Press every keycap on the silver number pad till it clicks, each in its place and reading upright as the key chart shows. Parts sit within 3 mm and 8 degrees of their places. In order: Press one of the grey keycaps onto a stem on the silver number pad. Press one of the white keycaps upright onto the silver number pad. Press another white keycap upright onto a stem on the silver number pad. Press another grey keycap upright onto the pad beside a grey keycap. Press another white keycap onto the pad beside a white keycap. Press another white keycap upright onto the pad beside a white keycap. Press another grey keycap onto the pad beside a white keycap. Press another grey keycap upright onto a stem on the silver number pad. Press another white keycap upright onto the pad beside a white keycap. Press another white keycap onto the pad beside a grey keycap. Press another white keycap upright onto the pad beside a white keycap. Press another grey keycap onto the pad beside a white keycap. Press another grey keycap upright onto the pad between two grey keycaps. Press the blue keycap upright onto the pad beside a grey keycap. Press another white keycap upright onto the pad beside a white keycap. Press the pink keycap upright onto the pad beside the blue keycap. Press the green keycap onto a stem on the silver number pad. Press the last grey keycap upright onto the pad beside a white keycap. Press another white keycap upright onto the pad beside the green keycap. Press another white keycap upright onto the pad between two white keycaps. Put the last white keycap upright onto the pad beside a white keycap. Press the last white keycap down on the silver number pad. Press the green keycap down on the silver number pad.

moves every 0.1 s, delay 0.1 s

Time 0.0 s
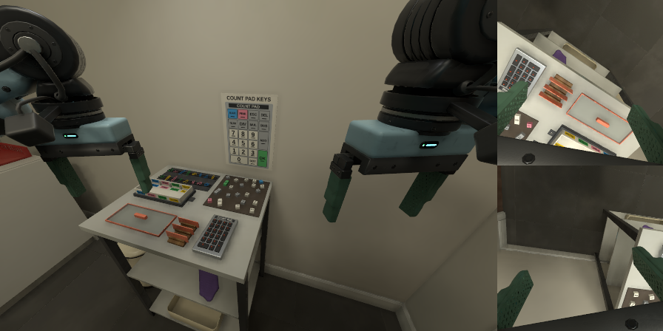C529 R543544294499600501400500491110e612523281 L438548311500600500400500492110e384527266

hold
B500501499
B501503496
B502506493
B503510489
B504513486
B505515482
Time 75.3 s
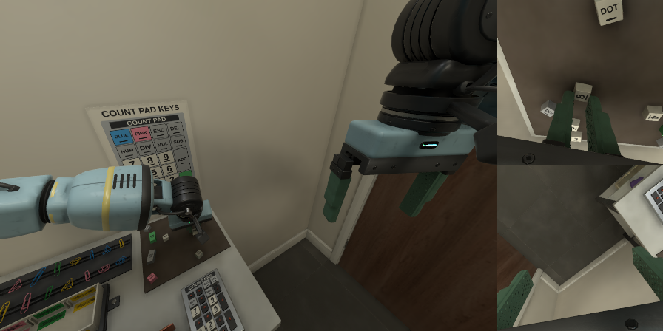C529 R543544294500600501400500491110e612523281 L456612345486593535407500462015e404537282

L507485477500472500500e513487503
L511487464500465500500e517486504
L515489453500459501500e518488504
L518491445500455500500e519493505
L520493440500452500500e520494505
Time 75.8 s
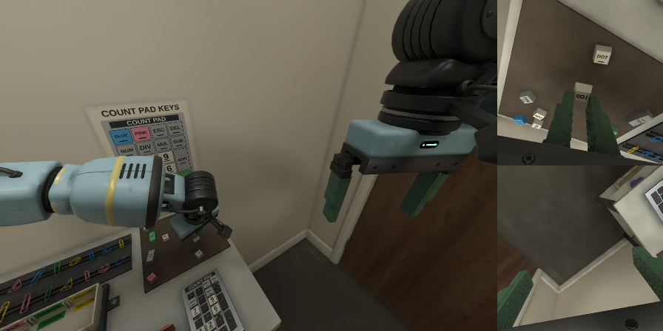C529 R543544293500600500400500491110e612523281 L460605329470593523440500420015e411530284

L522496439500452500500e518498505
L521499442499453500500e515500504
L519503447499456500500
L516505457499461500500
L512507470500467499500
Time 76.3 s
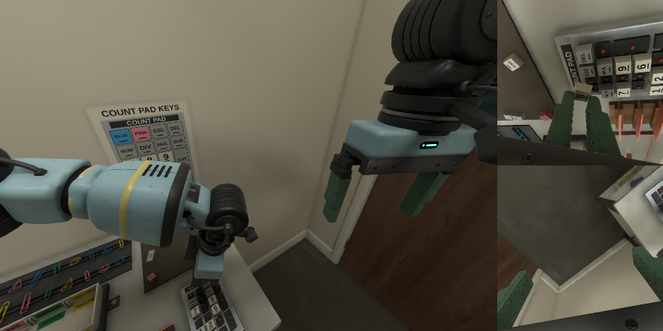C529 R543544293500600500400500491110e612523281 L471603298463593492522501403015e419529286

L507507482500478499500
L503504493499490500500
hold
L501500500500500500500
hold
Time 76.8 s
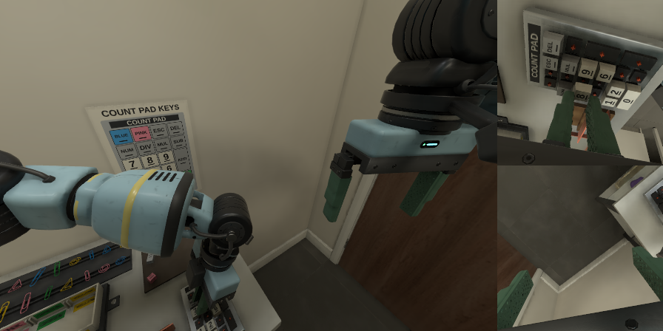C529 R543544293500600501400500491110e612523281 L474605289468592479554500416015e419531286

L500500500
L500502501
L500506501500500499500
L501508501
L500507500
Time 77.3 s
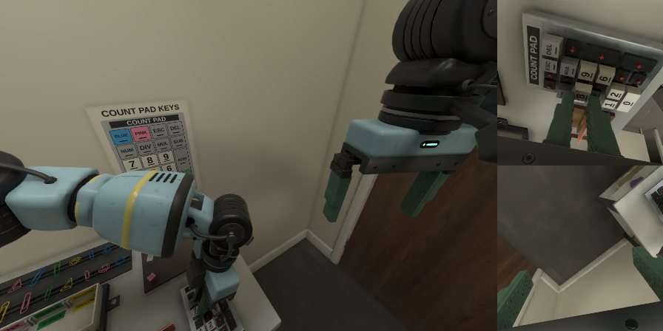C529 R543544293500600501400500491110e612523281 L475607289468593480554500416015e419532286

L500506500
L500505500
L500504500
hold
hold
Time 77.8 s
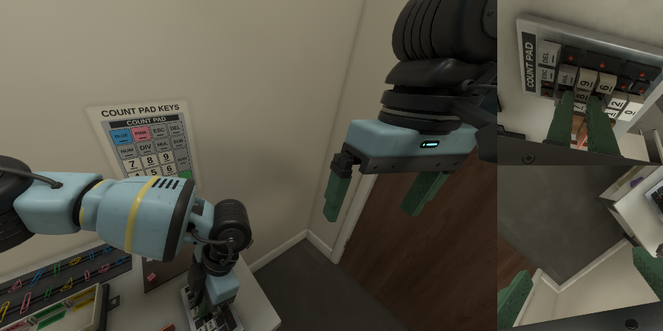C529 R543544293500600501400500491110e612523281 L475609289468593480554500416015e420534287

L500500500
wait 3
L500500500500500500514
L500500500500500500508
hold
hold
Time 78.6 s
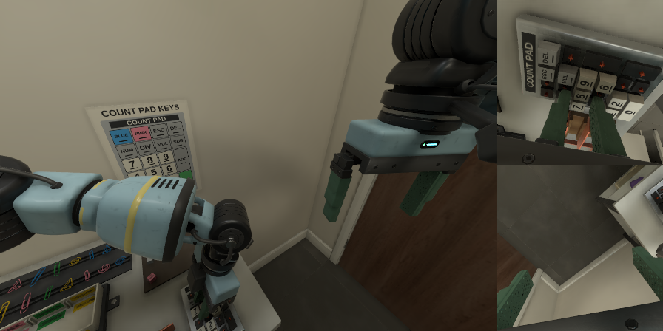C529 R543544293500600501400500491110e612523281 L475609289469593480554500416023e419534287

L500498500
L500495500
L497491503
L488490508500503500500
L476491516500505500500
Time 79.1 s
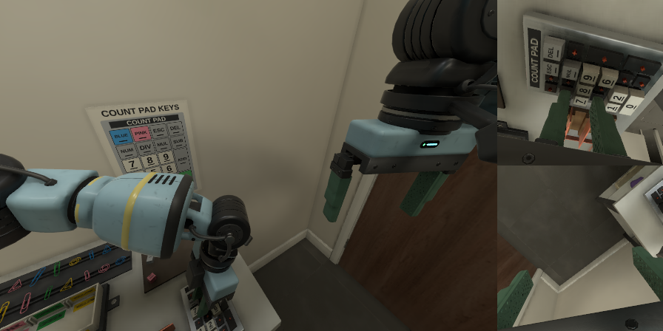C529 R543544293499600501400500491110e611523281 L473607290469593480553500415023e419533286

L461493526500507500500
L449495535500508500500
L441498539500509500500
L439501540500509500500e468500485
L443505538500509501500e475501487
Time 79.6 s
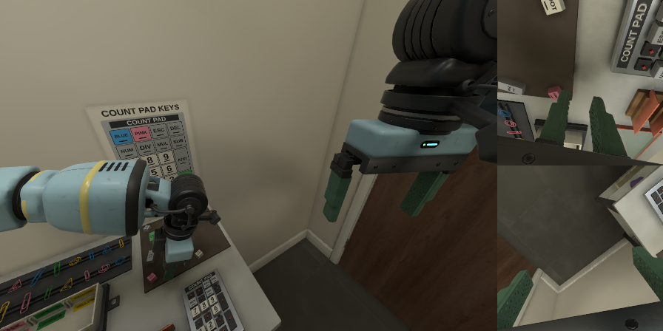C529 R543544293499600501400500491110e612523280 L449604307467593485540499408023e403532281

L451509534501509501500e482505491
L464513525501508500500
L478512515500505500500
L491507507
L498502502501501501500
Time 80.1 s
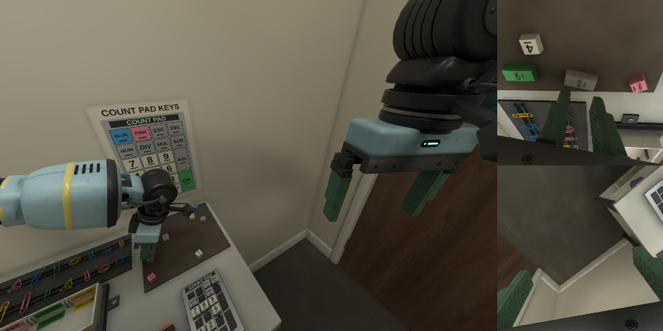C529 R543543293500600501400500491110e612523280 L429609321465593489528499404023e394534276

hold
hold
L501501500500500500519
L501503501
L501506501
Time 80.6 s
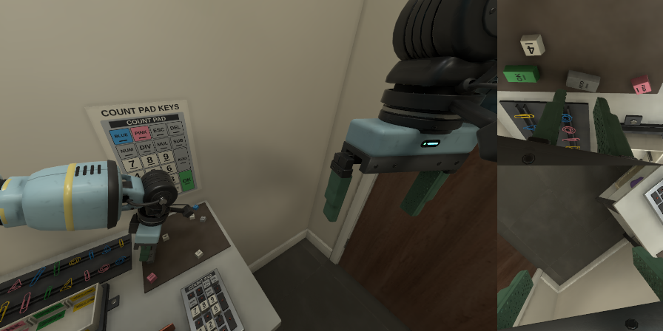C529 R543543293500600501400500491110e612523281 L429609321464593490528500404038e394535276

L500508500
L500508499
L501507500
L501504500
hold
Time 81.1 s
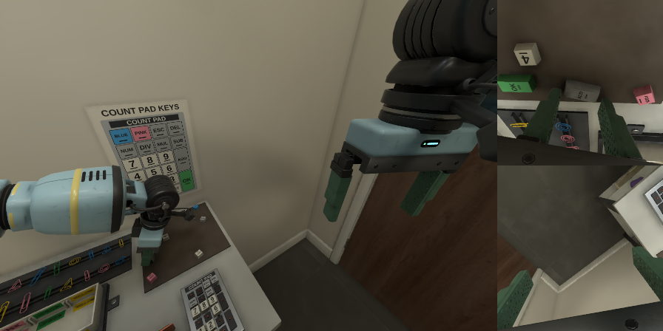C529 R543543293500600501400500491110e612523281 L429613321464593490528500404042e395537277

L500500500
hold
L500500500500500500489
hold
hold
hold
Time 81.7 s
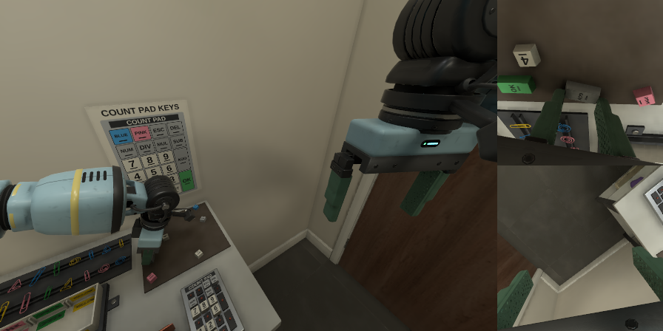C529 R543543293500600501400500491110e611523281 L429613321464593490528500404034e395537277

L500499500
L500495500
L501490500
L508486496500498500500
L517484491499496500500
L531485485500495500500
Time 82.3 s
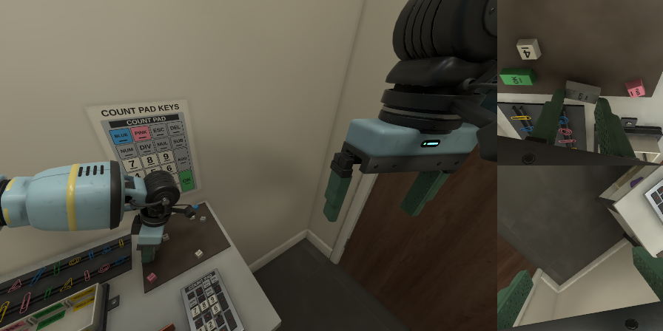C529 R543543293500600501400500491110e612523281 L431609320464593489530500404034e395535277

L543487479500494500500
L553490473500492500500e527491512
L559492470500492500500e534492514
L561495469500492500500e537496514
L560498469499492500500e539499513
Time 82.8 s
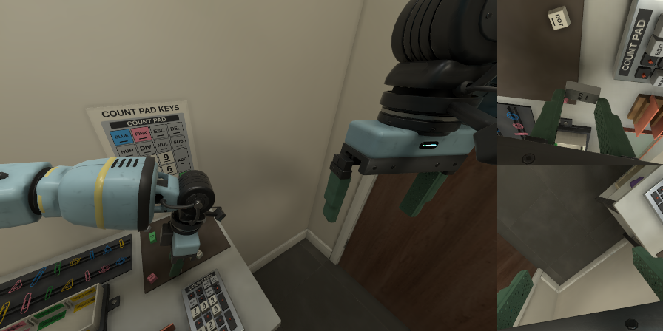C529 R543544294500600500400500491110e612523281 L458603306466593485542501409034e407531282

L555500472499493499500
L548503476500493499500
L535506482500494500500
L523508488500495500500
L511506495
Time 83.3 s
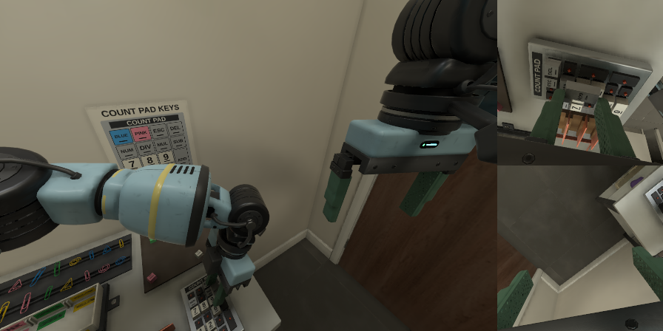C529 R543544293500600501400500491110e611523281 L482604293468593480553500415034e426532288

L503502499
hold
hold
L500504500500499499500
L500508500500498499500
L499509500
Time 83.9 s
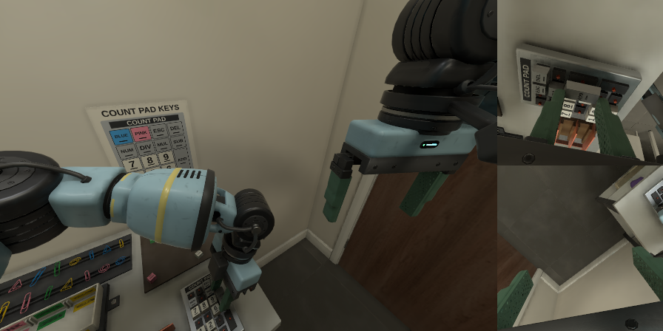C529 R543544293499600501400500491110e611523281 L484606293469593479555500417034e428534288

L499507500
L500505500
L500504500
hold
hold
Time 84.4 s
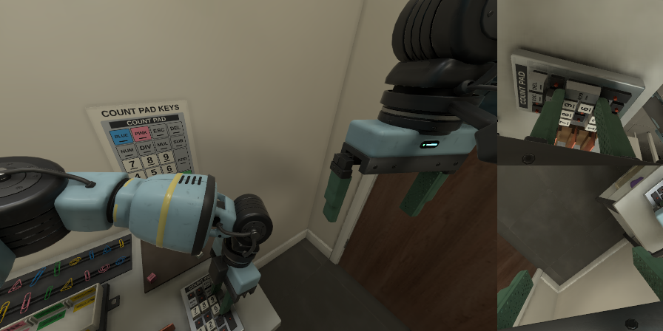C529 R543544293500600501400500491110e612523281 L484609293470593479556500417034e428536289

hold
L500501500500500500508
hold
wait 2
L500498500
L500493500
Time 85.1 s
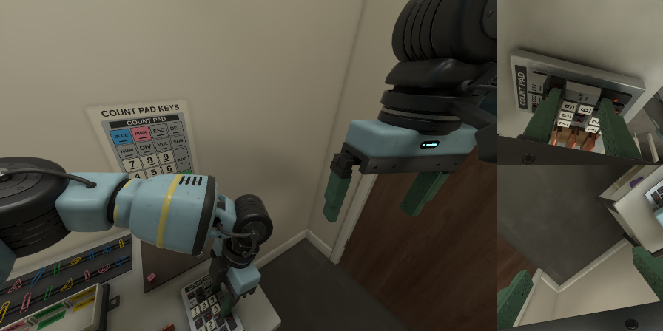C529 R543544293500600501400500491110e612523281 L484610293470593479556500417042e428536289

L496490503500505500500
L490491507500514500500
L481493515500523500500
L471494523500530501500
L460495531500535501500e474491493
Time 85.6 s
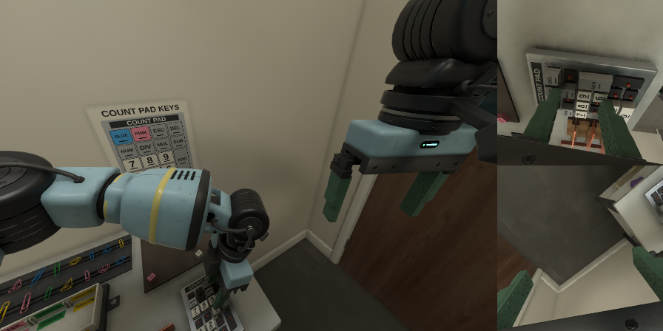C529 R543544293499600501400500491110e612523281 L480606296466593486538500408042e425533288

L452497537500538500500e463491489
L446498542500541500500e456493485
L443499545500544500500
L443499545500544500500
L444501543500543501500
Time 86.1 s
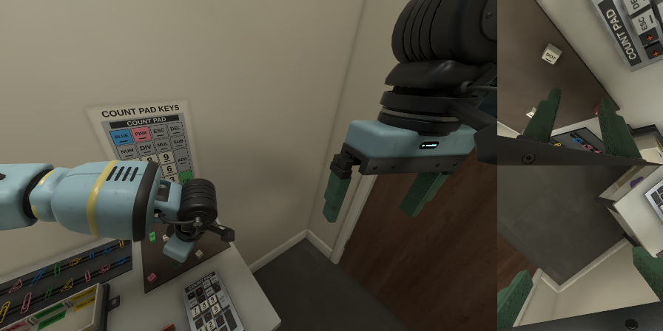C529 R543544294499600501400499491110e612523281 L454604317466593513466500406042e404530281

L447502541500541501500
L452504538500539500500
L456505535500537500500e470508477
L460506531500535500500e478508482
L466507528500533500500
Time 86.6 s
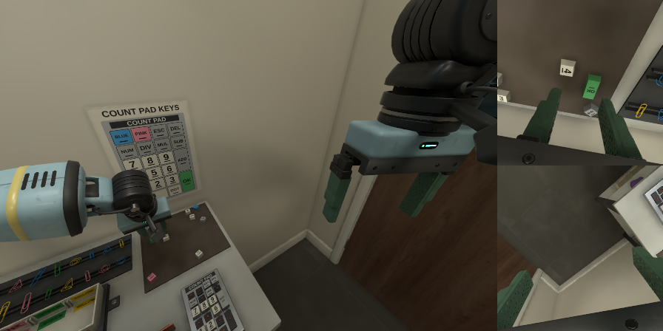C529 R543544294499600501400500491110e612523281 L426606339483593533411500454042e383534268

L475509520500530500500
L484510513501524500500
L493507506501514500500
hold
hold
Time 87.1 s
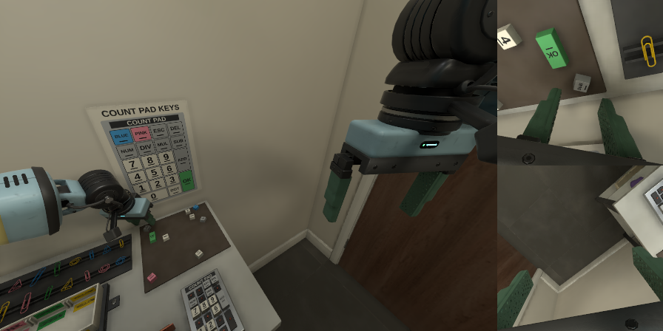C529 R543544293500600501400500491110e612523281 L414610348501593537400501500042e377539263

hold
L501500501500500500481
L501502502
L501505501
L501507500
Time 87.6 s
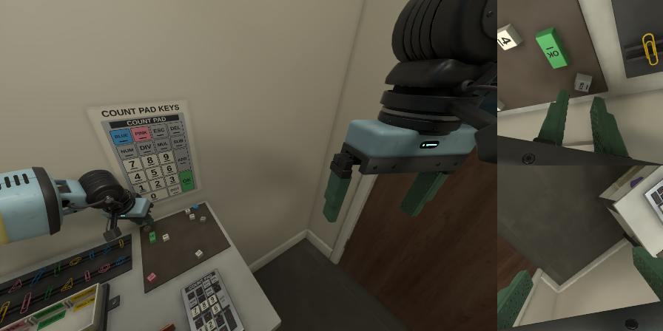C529 R543544293500600501400500491110e612523281 L414610349501593537400501501023e377539263

L500508500
L500508500
hold
hold
hold
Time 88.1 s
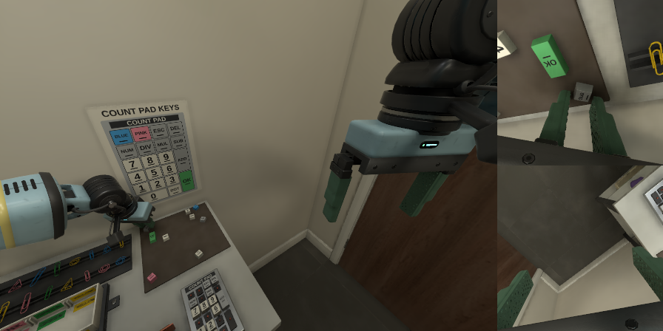C529 R543544293500600501400500491110e612523281 L415614349501593537400501501023e377541264

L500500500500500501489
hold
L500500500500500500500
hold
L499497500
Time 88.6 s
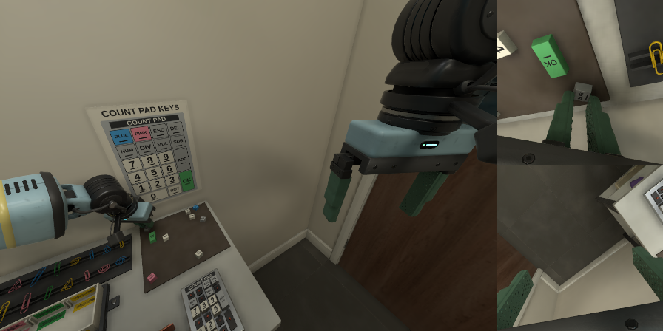C529 R543544293500600501400500491110e612523281 L415614349500593537400500501015e377541264

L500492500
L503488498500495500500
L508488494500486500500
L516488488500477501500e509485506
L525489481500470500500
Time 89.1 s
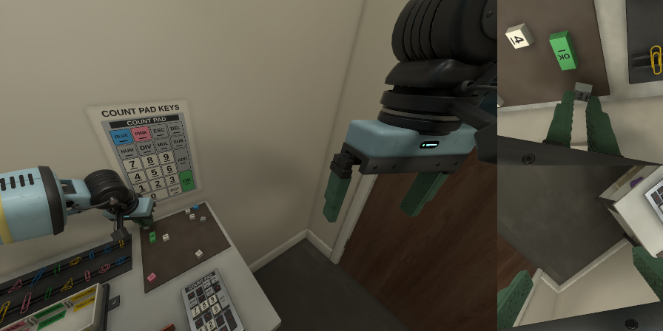C529 R543544293500600501400500491110e612523281 L417609347495593537401500486015e378539264

L534490475500466500500
L541491470500463500500e524494520
L545493466500461500500e531496524
L547495464500460500500e537493525
L550496462500459500500e544493526
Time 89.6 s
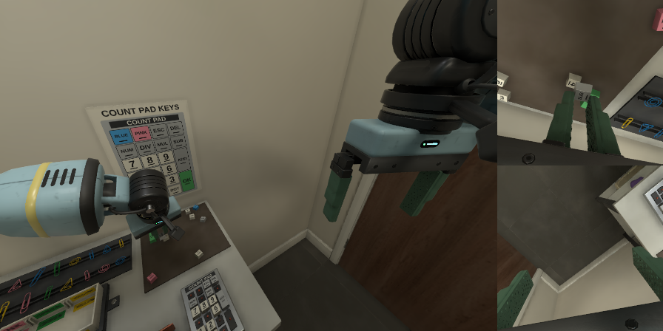C529 R543544293500600501400500491110e612523281 L437604331473593526431500428015e389533273

L554497460500457500500
L555499459500456500500
L553500460500457499500
L549502463500459499500
L542503468500462500500e535505510
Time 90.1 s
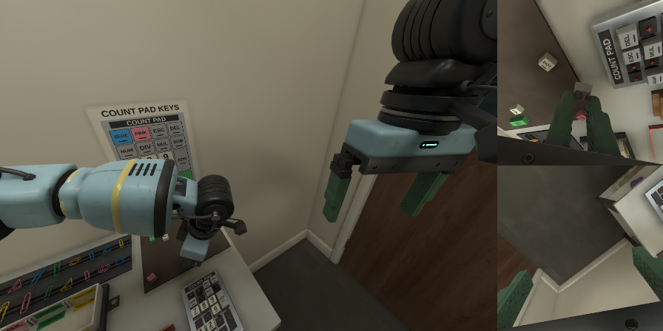C529 R543544293500600500400500491110e611523281 L466603309462593499503500400015e413532285

L535504474500466500500
L525506482501472500500
L515507488500478499500
L507504495500488499500
L502501499
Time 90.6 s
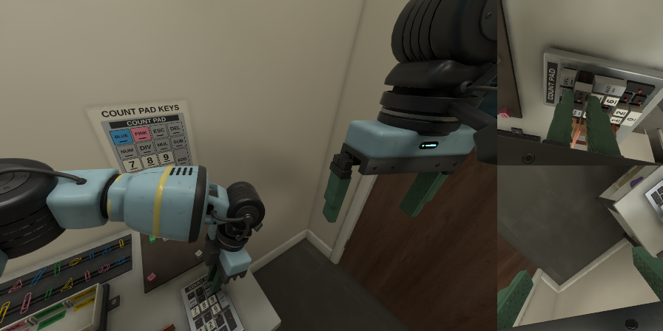C529 R543544294500600501400500491110e612523281 L480606298468593480553500415015e425536288

hold
hold
L499503501
L499506501500501500500
L500507500
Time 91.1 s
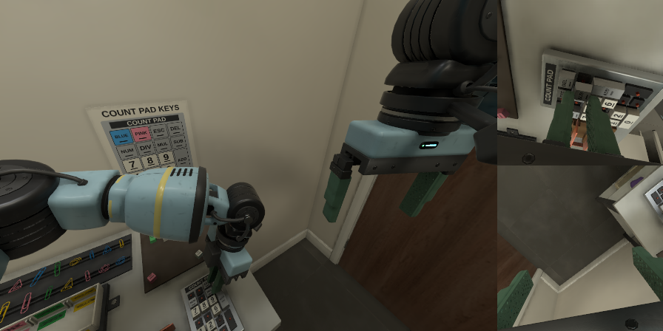C529 R543544294500600501400500491110e612523281 L480607299468593480554500416015e425537288

L500506500
hold
hold
hold
L500500500500500500515
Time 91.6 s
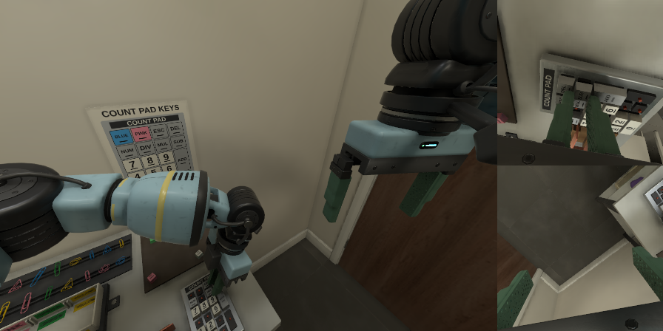C529 R543544294500600501400500491110e612523281 L480608299468593480553500415015e426538289

L500500500500500500504
hold
hold
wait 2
L500498500
L501497499
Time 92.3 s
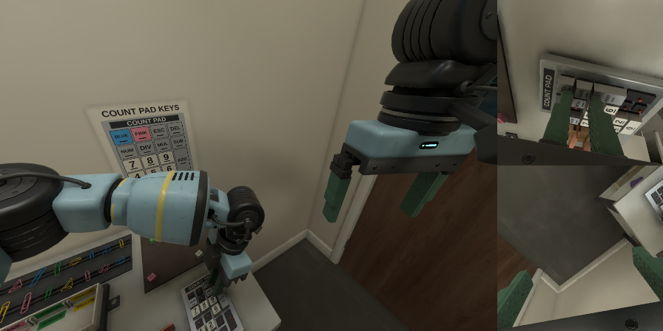C529 R543544294500600501400500491110e612523281 L480608299468593480553500415019e425538289

L504497494
L506500489
L505503492
L502506497
L500505500
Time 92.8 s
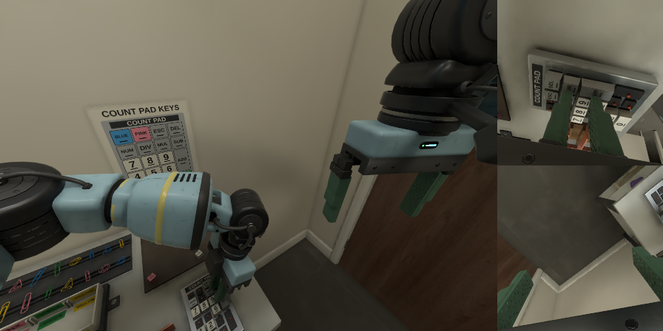C529 R543544294500600501400500491110e612523281 L482608296468593480553500415019e426538289

hold
hold
L500497500
L499493501
L497491507500504500500
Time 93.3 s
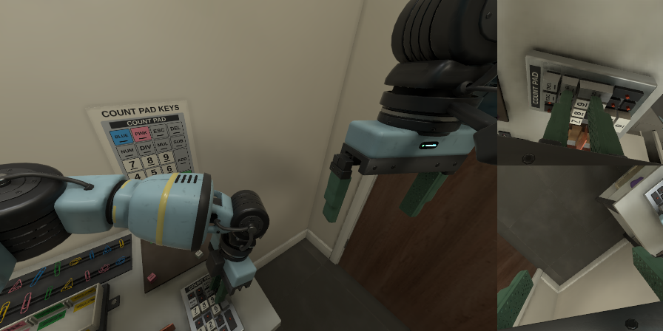C529 R543544294500600500400500491110e612523281 L482608295468593480553500415019e427538289

L493492514499509501500
L488493526499513502500
L483495536499515503500
L478496546499517504500
L475497553499518504500e506498501
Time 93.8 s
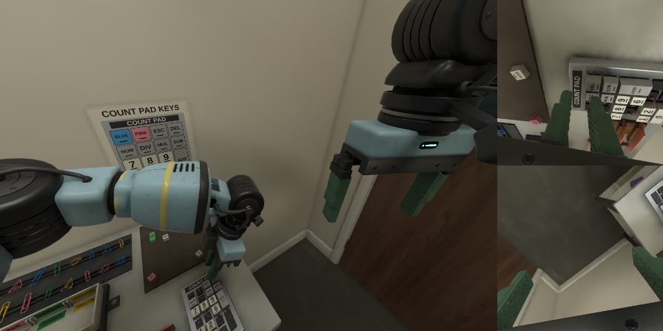C529 R543544294500600501400500491110e612523281 L476604309462591486534500406019e427536288

L473498559499519504500e508498501
L471499562499521504500
L470500564500521504500
L470502564501521504500
L472504561501521504500
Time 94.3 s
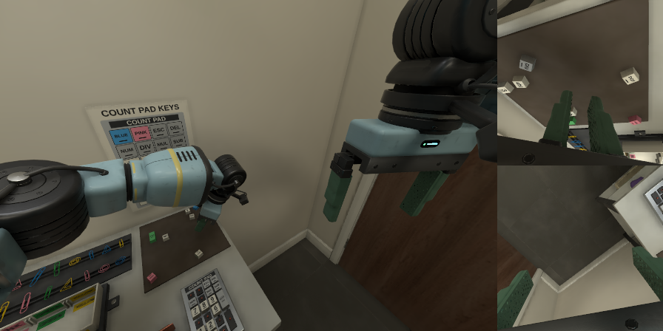C529 R543544293500600501400500491110e612523281 L461603342453588500498499400019e431537289

L475505557501520504500
L478506549502518503500
L482508542502517503500
L487510531502515503500
L493510520502512502500
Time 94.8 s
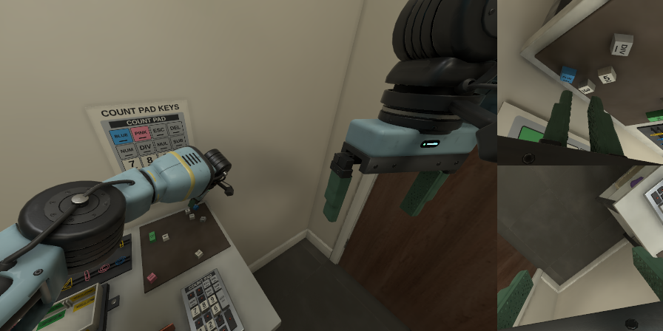C529 R543544293500600501400500491110e612523280 L449607368450585518465499406019e441546290

L497507510501507501500
hold
hold
hold
L501505501501500500504
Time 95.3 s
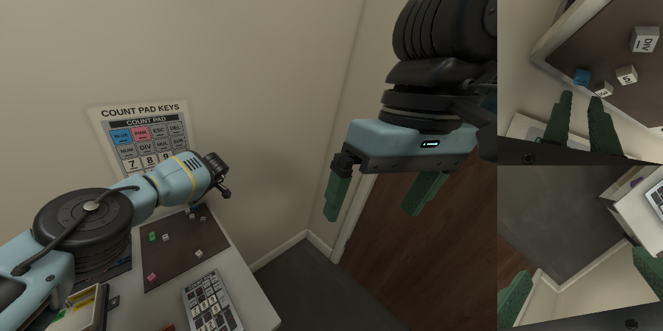C529 R543544293500600501400500491110e611523281 L447609372451584523457500410019e443549290

L502510501
L503511501
L501508501
L500504500
hold
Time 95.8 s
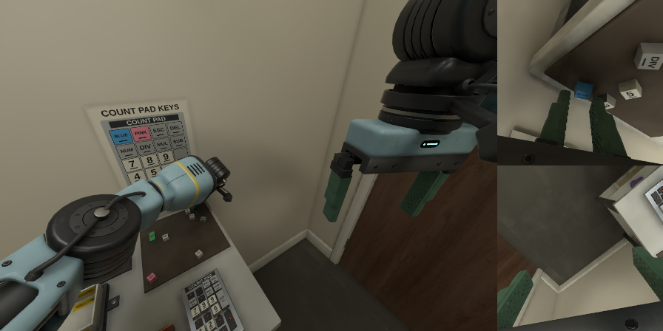C529 R543544293500600501400500491110e611523280 L448613372451584524457500410023e445552290

hold
hold
L500500500500500500489
hold
hold
hold
